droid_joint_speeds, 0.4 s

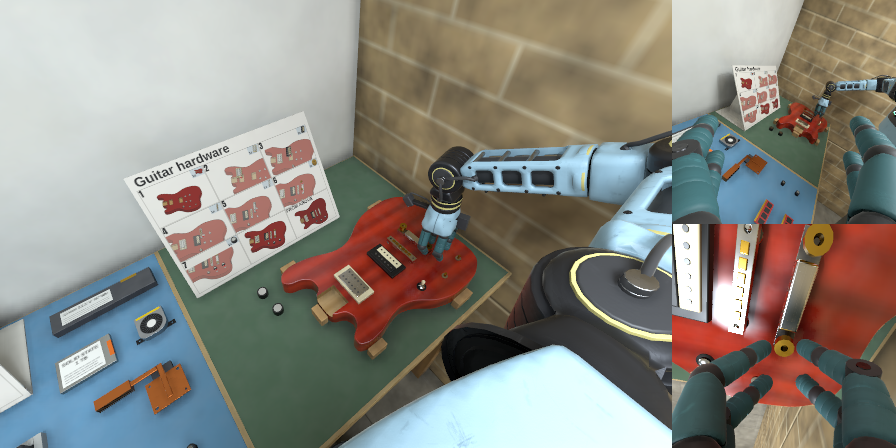R joints 81 95 -110 104 -97 68 -96, 316 -499 79, -11 -3 -99, 27 -96 0, 21, tips 18 -19 131, 19 19 131, -19 19 131, -19 -19 131. L joints -26 46 50 106 -44 92 -136, 352 362 359, 36 -92 -14, -85 -38 37, 112, tips 19 66 131, 19 -66 131, -19 -66 131, -19 66 131. Torso joints 828. Base. Head -38 49. Camera 114 -48 664, 52 -40 -75, -61 -79 0

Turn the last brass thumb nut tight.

[-0.10, 0.05, 0.11, 0.09, -0.23, -0.14, -1.99, 0.81, 0.000, 0.000, 0.000, 0.000, 0.000, 0.000, 0.000, 0.000, 0.000, 0.000, 0.000, 0.000, 0.00, 0.01, 0.01, 0.00, 0.01, 0.00, 0.02, 0.00, 0.000, 0.000, 0.000, 0.000, 0.000, 0.000, 0.000, 0.000, 0.000, 0.000, 0.000, 0.000, -0.009, 0.000, 0.000, 0.000, 0.00, 0.00]
